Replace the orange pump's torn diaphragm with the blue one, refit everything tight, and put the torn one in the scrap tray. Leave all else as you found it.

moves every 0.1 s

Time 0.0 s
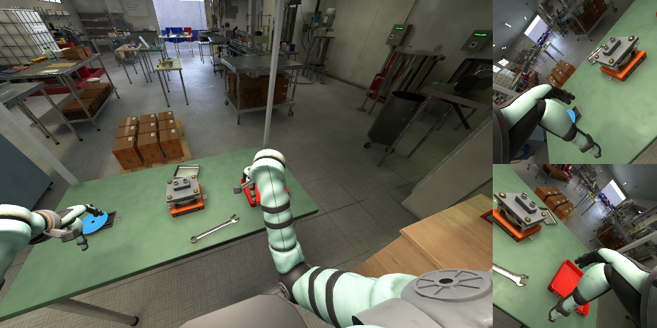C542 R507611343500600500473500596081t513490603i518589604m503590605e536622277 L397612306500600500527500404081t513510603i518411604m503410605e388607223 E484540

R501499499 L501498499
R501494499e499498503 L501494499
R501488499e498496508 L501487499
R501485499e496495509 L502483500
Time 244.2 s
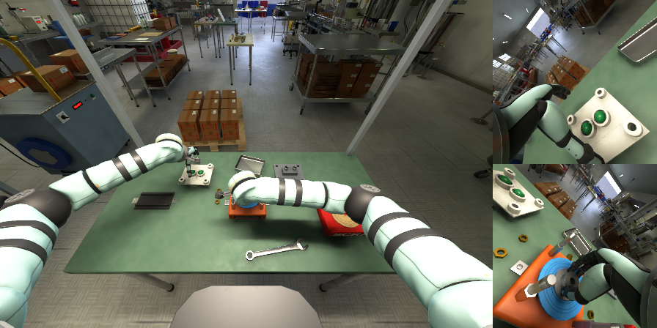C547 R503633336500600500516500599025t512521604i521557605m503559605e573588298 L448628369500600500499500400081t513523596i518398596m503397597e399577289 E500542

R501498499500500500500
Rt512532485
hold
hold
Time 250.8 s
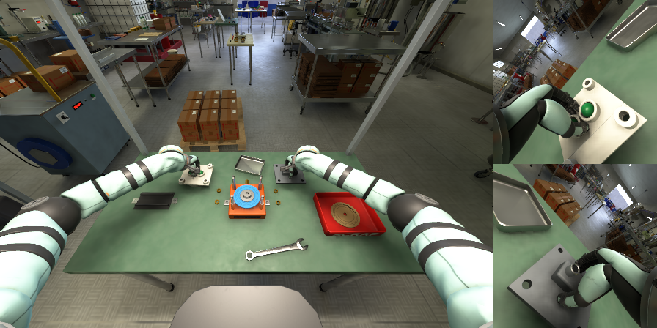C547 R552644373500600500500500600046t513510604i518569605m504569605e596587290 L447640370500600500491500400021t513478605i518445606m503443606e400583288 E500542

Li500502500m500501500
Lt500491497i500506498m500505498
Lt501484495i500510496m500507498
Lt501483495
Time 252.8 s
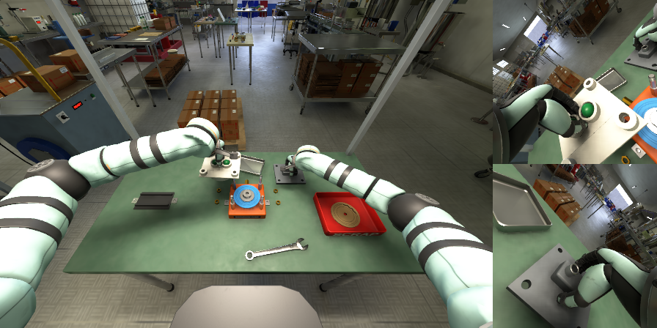C547 R552644373500600500500500600046t513510604i518569605m504569605e596587290 L483604348500600501494501400015t514474604i517450605m503444605e409567300 E500542

L544497474500499500500
L542499474499499500500
L537508476
L529518481500499499500t500480492
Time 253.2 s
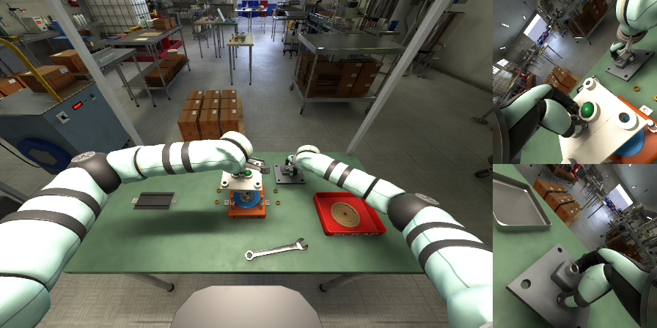C547 R552644373500600500500500600046t513510604i518569605m504569605e596587291 L501607338500600500495500400015t514474604i517450605m503444605e424568305 E500542

L516521489
L504519496500500500500
L499511499
hold
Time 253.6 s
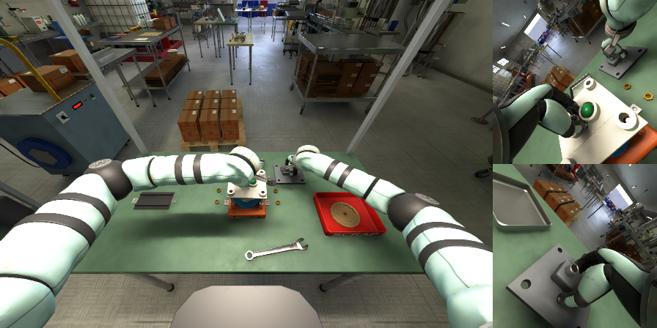C547 R552644373500600500500500600046t513510604i518569605m504569605e596587290 L504614336500600500496500400015t514474604i517450605m503444605e428573305 E500542

hold
hold
Lt499480492
hold
hold
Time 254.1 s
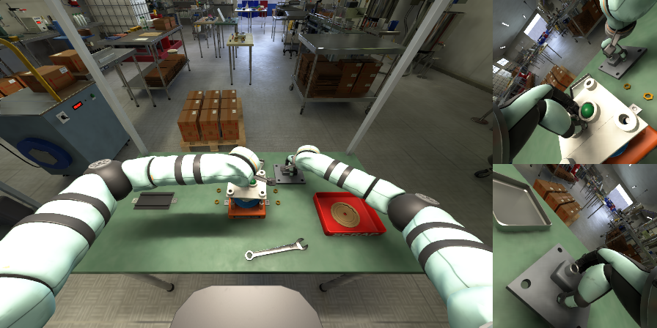C547 R552644373500600500500500600046t513510604i518569605m504569605e596587290 L503614337500600500496500400015t513475604i517450605m503444605e428573305 E500542

hold
hold
L498498498
hold
L499498499
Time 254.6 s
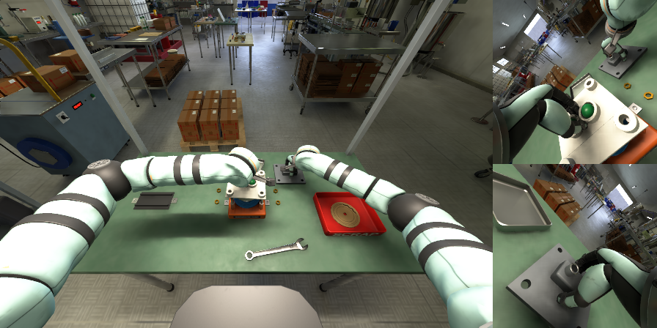C547 R552644373500600500500500600046t513510604i518569605m504569605e596587290 L503614336500600500496500400015t513475604i517450605m503444605e427573305 E500542

hold
hold
L500498499501498499500
L500499499501496499500
L499500499501496499500
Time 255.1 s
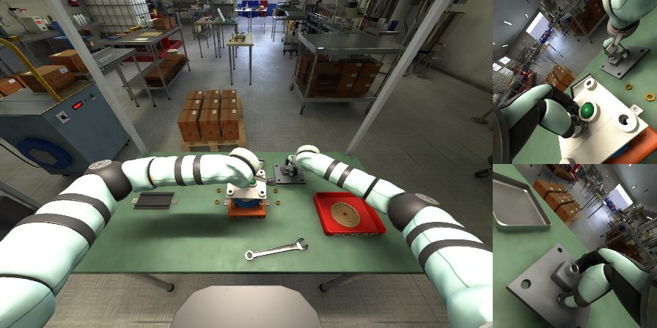C547 R552644373500600500500500600046t513510604i518569605m504569605e596587290 L503614337501600501499501400015t513475604i517450605m503444605e428573305 E500542

L499501499501497499500
L499504499
L499505499
L500503499
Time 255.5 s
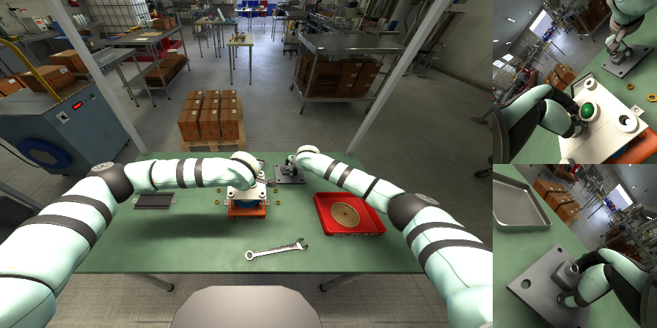C547 R552644373500600500500500600046t513510604i518569605m504569605e596587291 L503617337501600502501502400015t513475604i517450605m503444605e428575304 E500542

hold
L499498499
hold
hold
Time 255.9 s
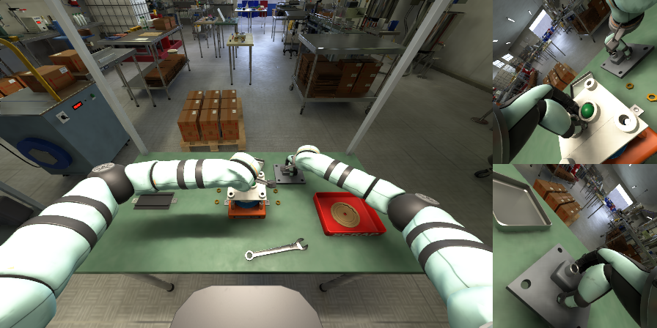C547 R552644373500600500500500600046t513510604i518569605m504569605e596587290 L503617337501600502501502400015t513475604i517450605m503444605e428575304 E500542

L499505499
L499513499
L499516498
L499516498t499480492i501510496m501511495
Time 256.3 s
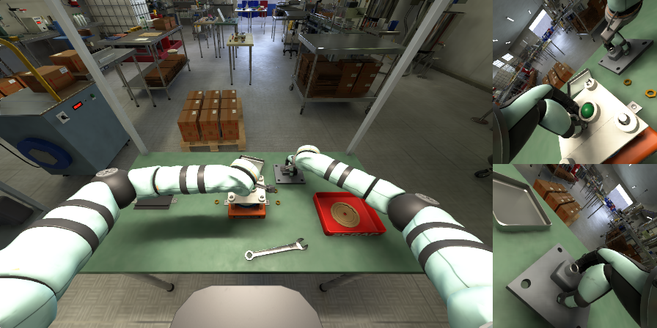C547 R552644373500600500500500600046t513510604i518569605m504569605e596587291 L503624337501600502501502400015t513475604i517450605m503444605e428578303 E500542

L499512499
L499507499
hold
hold
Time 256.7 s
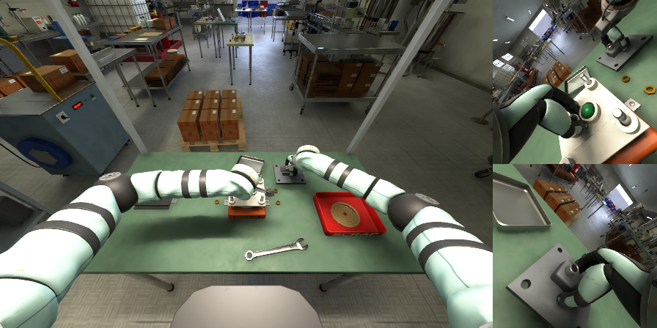C547 R552644373500600500500500600046t513510604i518569605m504569605e596587290 L503627337501600502502502400015t513475604i518450605m504444605e428581302 E500542

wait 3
Rt500505500i500495500m500495500 L499499499t499489497i500505498m500505498
Lt499500500i500501500m500501500
Rt500505500i500495500m500495500 Lt500501500i500499500m500499500
Rt500504500i500495500m500495500 Lt500501500i500498500m500499500
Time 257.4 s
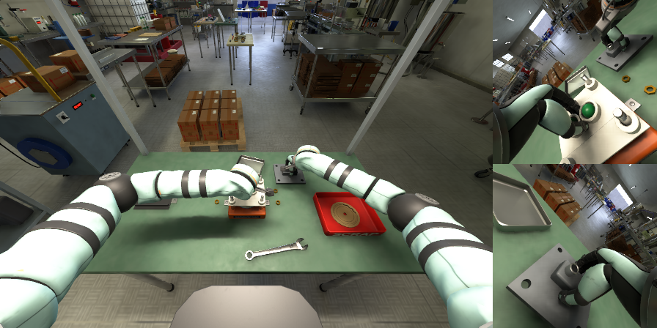C547 R552644373500600500500500600037t513514604i518564606m504564605e596587291 L503627337501600502501502400019t514477604i518449605m504443605e428581302 E500542

Rt500504500i500494500m500495500 Lt500501500i500498500m500498500
Rt500504500i500500499m500495500 L500497498t499502500i500497500m500497500
Ri500497499m500499499 L500485498t499509500i500488500m500491500
Rt501513497i500492498m500497498 L497472499500502500500t499510500i500485500m499492500
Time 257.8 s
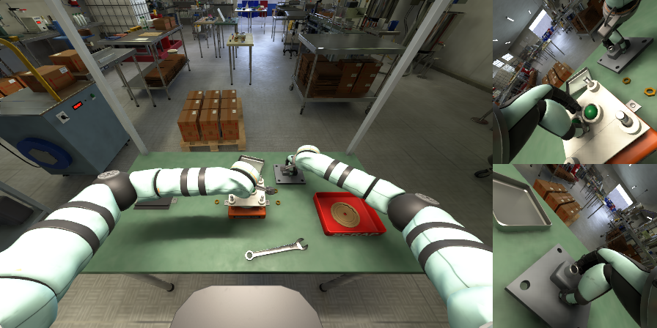C547 R552644373500600500500500600033t513516605i518562605m504562605e596587291 L503623337502600502501502400031t513482604i518441605m504437605e428580303 E500542

Rt502521495i500486497m500494498 L486466499500508500500t499507500i500489500m499496500
Rt502522494i499485497m500493498 L473468499500516500500i500496500
Rt502522494i499484496m500491498 L459480499500524500500i500501500
R498497499 L449493499499530500500
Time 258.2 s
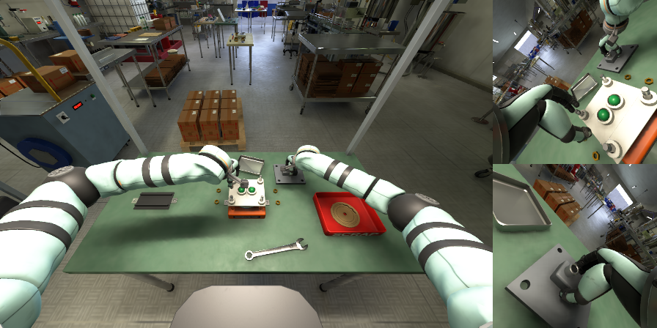C547 R552644373500600500500500600031t513517604i518560605m503561605e595587290 L489613337502600501472502404040t512487604i518434605m504435605e412573300 E500542

R499492498t502523494 L446501499499532501500
R499484498t502523493 L447505499500532501500t500499500
R500472499 L448507498500532500500
R501460499 L448508499500532500500
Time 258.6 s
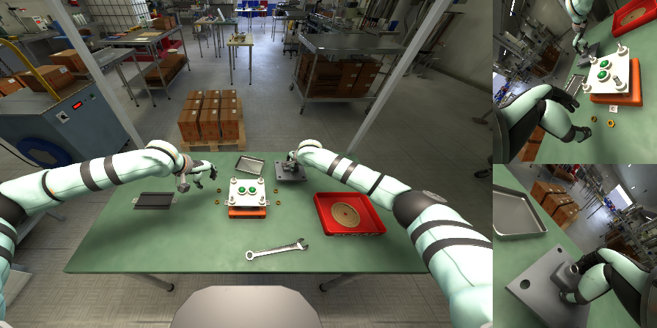C547 R552636373500600500500500600030t513517604i518560605m503560605e598584291 L466616337501600500430501429039t512487604i518435605m504435605e388567283 E500542

R500452499 L448509499500532501500
R500448499 L451509500500530501500
R497448497 L461507500500524500500
R492452493 L473504499500518500500
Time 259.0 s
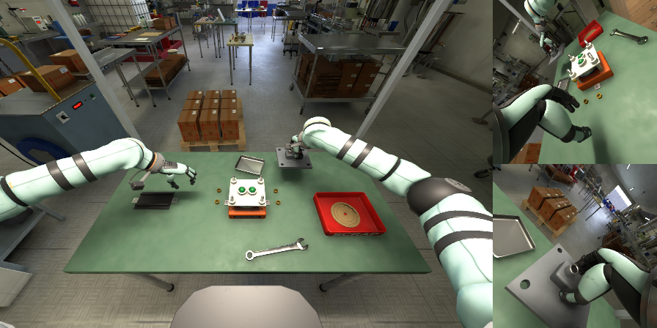C547 R551614372500600500500500600030t513517604i518560605m503561605e601575293 L447620337501600500408501462039t512486604i518435605m504435605e380564274 E500542

R479468483 L487502498
R466486473 L497500498
R461495468 L500499499500501501500
R459497467500500500500e485501508
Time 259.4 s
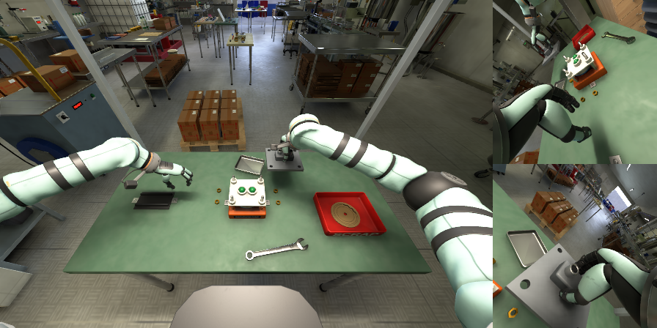C547 R536609361500600500500500600030t513517604i518560605m503561605e599573295 L444620337500600500406500467039t512486604i518435605m504435605e380565273 E500542

R459498467e482501509
R459498467500500500500e479502510
R460498468
R460497468 L501498498
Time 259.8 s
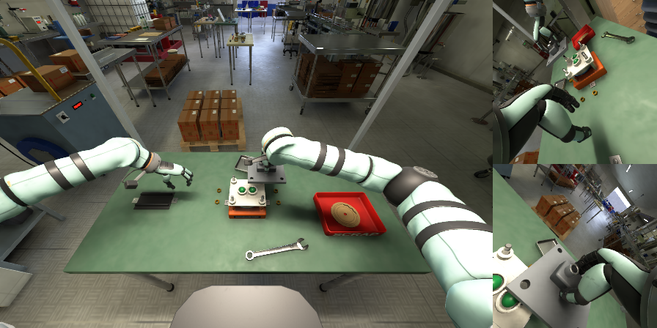C547 R518609347500600500500500600030t513517604i518560605m503561605e590574299 L445620337500600500406500467039t512486604i518435605m504435605e380565273 E500542

R460497468
R464498470
R474503478
R486508487
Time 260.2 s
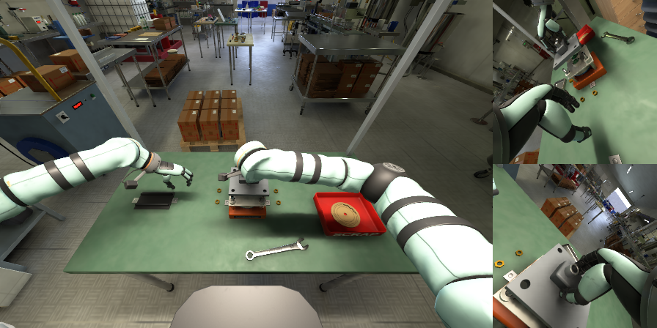C547 R504611337500600500500500600030t513517604i518560605m503561605e579575303 L445620337500600500406500467039t512486604i518435605m504435605e380565273 E500542

R495506494
hold
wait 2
Rt501523493
hold
